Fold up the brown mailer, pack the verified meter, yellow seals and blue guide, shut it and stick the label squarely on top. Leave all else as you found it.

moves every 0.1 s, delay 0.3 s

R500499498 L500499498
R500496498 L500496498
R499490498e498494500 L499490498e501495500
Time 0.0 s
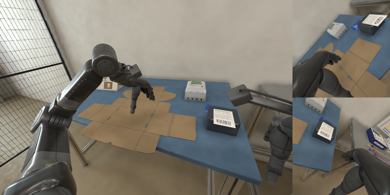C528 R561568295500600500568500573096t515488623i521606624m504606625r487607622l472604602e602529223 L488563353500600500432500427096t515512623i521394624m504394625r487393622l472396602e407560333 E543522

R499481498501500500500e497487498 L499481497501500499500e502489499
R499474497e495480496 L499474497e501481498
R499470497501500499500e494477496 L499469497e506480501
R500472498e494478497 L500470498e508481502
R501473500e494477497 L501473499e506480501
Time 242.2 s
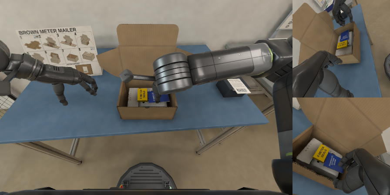C551 R508590325500600501507499600035t515522624i521572626m504572625r487572622l473574609e586542313 L437584318500600500414500450088t515506624i520405627m504401625r487400621l473404606e362550254 E500550

R529477522500497502500t500503500i500496499m500499500 L500487529498485498500t500491500i501500498m500510500r500510500l499510503
R541470530500497503500t500508499i500494499m500498500l500496500 L502481538498480497500t500488500i500503498m500512500r500512500l500512502
R542471531500497503500t500502500i500499500m500498500 L504481538498480497500t500489500i500504498m500512500r500512500l500511501
R540471530500498503500t500505499i500498500 L503480536499480497500t500489500i500507499m500512500r500512500l500511500
R537470529500498504500t500499501i500501501 L502479534499480497500t500489500i500511500m500512500r500512500l500512500
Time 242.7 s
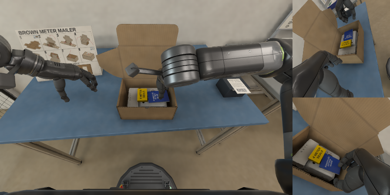C551 R513586329499600501505499600030t515524624i521568625m504570625r487569622l472572609e592541309 L437582323502600499418501442083t515502625i521404627m504405625r487404621l472408608e363549257 E500550

R536468528500499504500t500504500i500498500 L502476535499480497500t500490500i500512500m500512500r500512500l500510500
R537466528500499505500t499498501i500501500e521495478 L503474537499480498500t500490500i500512500m500512500r500512500l500504500e514483526
R535465529500498504500 L505474540499480498500t500491500i500512500m500505500r500505500l500502500e517481528
R534465530500496504500 L506475541498480497500t500491500i500512500m500505500r500505500e519481528
R532472535500495504500 L507479541498480496500t500497499i500502500e521484529
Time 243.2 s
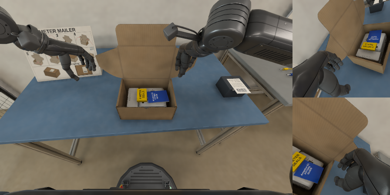C551 R531572344493600500501500600024t515528624i521567626m504568625r487568622l473570609e609541296 L437573341508600497442502418049t515485625i521418625m504424625r487424622l472428609e367545269 E500550

R531483539500495505500 L507484540498480497500t500499500i500502500r500502500l500501500e522484527
R525501539501495504500 L509492535499481497500t500498500i500502500
R520516534501496503500 L510501530499482497500t501491498i500507499m500501499
R512527521 L508514519500487498500t500499500i500501500m500501500
R505529509501499501500 L504525509500492499500t500501500i500501500
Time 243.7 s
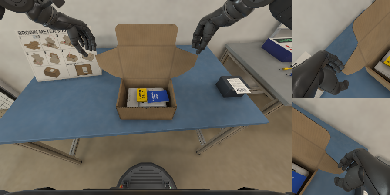C551 R546558360486599498495501600026t515527625i521567625m504568625r487568622l473570609e613540291 L440562361514599497472501404030t515476624i521429626m504432625r488432622l472430609e376536282 E500550

R501530500 L500530501
R499527498 L499528498
R499517498 L499518498
Lm500499500
hold
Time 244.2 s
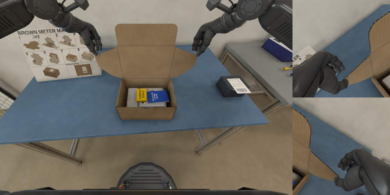C551 R552570370483598498491500600026t515527625i521567625m504568625r487568622l473570609e614547291 L443569369518598498491500400026t515473624i521433625m504433625r488432622l472430609e380537288 E500550

hold
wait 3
R500499498
hold
hold
hold
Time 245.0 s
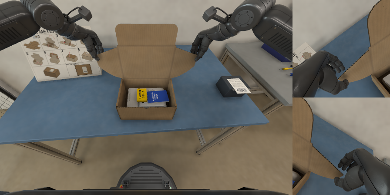C551 R552574370483598499491500600026t515527625i521567625m504568625r487568622l473570609e615549291 L443574369518598499491500400026t515474624i521433625m504432625r488432622l472430609e379539288 E500550

Rt500504500i500498500m500497500r500497500l500497500 Lt500498500i500503500m500503500r500503500l500503500
Rt500506500i500496500m500495500r500495500l500495500 Lt500496500i500505500m500505500r500505500l500505500
Rt500506500i500496500m500495500r500495500l500495500 Lt500496500i500505500r500505500l500505500
Rt500506500i500496500m500495500r500495500l500495500 Lt500496500i500505500m500505500r500505500l500506500
Rt500506500i500496500m500495500r500495500l500495500 Lt500496500i500505500m500505500r500505500l500506500
Rt500506500i500496500m500495500r500495500l500494500 Li500505500m500505500r500505500l500506500
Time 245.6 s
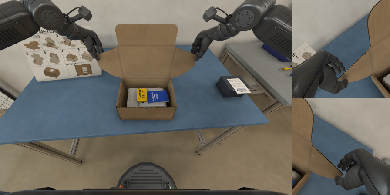C551 R552574369483598499491500600019t515531625i521565625m504564625r487565622l472567609e615549290 L443574369518598499491500400020t515471624i521436625m504436625r488435622l472433609e379539288 E500550

Rt500506500i500495500m500495500r500494500l500494500 Lt500496500i500505500m500505500r500505500l500506500
Rt500506500i500495500m500495500r500494500l500494500 Lt500496500i500505500m500505500r500505500l500506500
Rt500505499i500495500m500495500r500494500l500494500 Lt500496500i500506500m500505500r500505500l500506500
Rt500504499i500495500m500495500r500495500 Lt500496500i500505500m500505500r500505500
Rt500502499i500499500m500499499r500496500l500497500 Lt500496500m500504500r500504500
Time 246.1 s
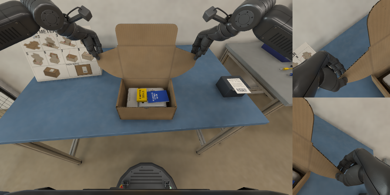C551 R552574369483598499491500600004t515539625i521559625m504557625r487557622l472558609e615549290 L443574369518598499491500400008t515466624i521444626m504443625r487443622l472442610e379539288 E500550

Rt501510496i500496498m500498498 Lt500497499i500503499m500501499r500505500l501503500
Rt502519493i500493497m500497498 Lt501489496i499507497m500502498r500505500l501504500
Rt503523490i500490495m500494497 Lt502482492i499511495m500503497
R499498497500501500500i499489496 L501499497500499500500t502480492i499512495m500504498
R497498488500507500500t502520491m501493496l500499500 L502499488500493500500i499513495m500505498
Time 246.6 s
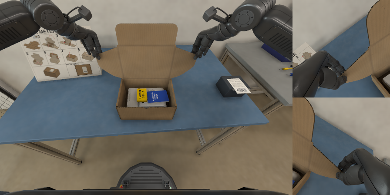C551 R552574369483598499491500600000t515541624i521556625m504555625r487550622l472553610e615549290 L443574369518598499491500400000t515463625i521448626m504448625r487450622l472448610e379539288 E500550

R494497478500514500500 L504498478500486500500
R491497473500519500500t503519492e502492496 L507498473500481500500e498489494
R488497473500520500500 L509498473500480500500
R486497476500519500500 L513497475500481500500
R484497478500519500500 L515498477500481500500i500515494
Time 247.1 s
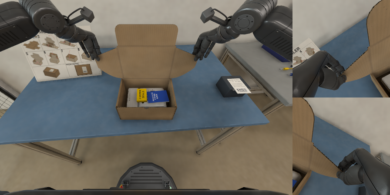C551 R551574364483599501503500600000t514543624i520556626m504555625r487550622l472552610e616548289 L443574365517598501504500400000t515461624i520448626m504448625r487453622l473451609e378538286 E500550

R483497479500519500500i500487495m500494498 L517498479499481500500
R481498480499519500500 L518498480499481500500
R479498482499519500500 L520498482500481500500t499481492i497515494m501500500
R480498485500518500500t501519492i500485494m500497499 L521498484500482500500m500501499
R486498490500512500500e484490513 L515499490500489500500
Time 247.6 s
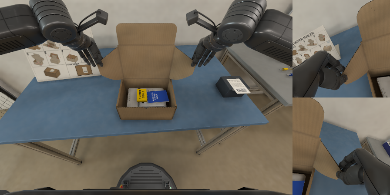C551 R546574355484598507536499593000t516543624i520558626m504553625r487550622l472552610e614545292 L449574355516598506536500407000t518462624i524446627m504452623r487453622l473451609e381533288 E500550

Lt497482493
hold
hold
R498499499
Rt499510496i500492497m500499499 Lt498491497i498508497
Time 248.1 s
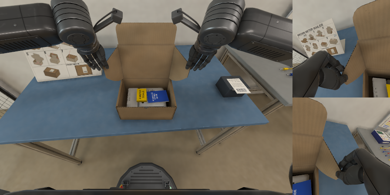C551 R540573350486598509555500584000t517543624i521558626m504552625r487550622l472552610e606541298 L454573350514598510555501416000t519461624i522445627m504453622r487453622l473451609e388529294 E500550

Rt500501500i500499500m500501500 L502499498500500500500t500500499i500501500
Rt500499500i500501500r500501500l500501500 Lt500501500i500499500m500499500r500499500l500499500e501495499
Rt500498500i500501500m500502500r500502500l500502500 Lt500502500i501499500m500498500r500498500l500498500
Rt500498500i500502500m500502500r500503500l500503500 Lt500502500i500498499m500497500r500497500l500497500
Rt500498500i500502500m500503500r500504500l500504500 Lt500502500i501493501m500496500r500496500l500496500
Rt499491500i500507499m500509501r500511500l500511500 Lt498508500i500486500m500488502r500486501l500490500
Rt499486500i500512498m500514501r500515500l499513500 Lt496515500i500485497m500486502r500482501l500484500
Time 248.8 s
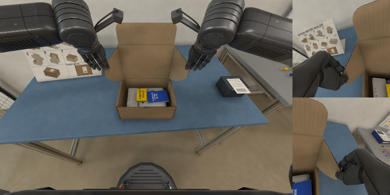C551 R539573350485599509554500584001t517541625i521561627m504553625r487551622l472552609e606541298 L455573350514598510555501416000t520464624i522445627m504452622r487452622l473450609e389528294 E500550

Rt498481500i500518497m500517500r500517500l499518500 Lt496518500i500477494m500481502r500481500l500478500
Rt499480500i500522497m500515500r500517500l498518500 Lt497518500i499473493m500481501r500483499l500479500
Ri500513499m501515499r500514500l500513500 Lt499510500i498481497m500482501l500484500
Ri500502501m501513499l501509499 Lt500504500i499497502m500486500r500490500
Ri500494502m501509499 Li500507504m500491500
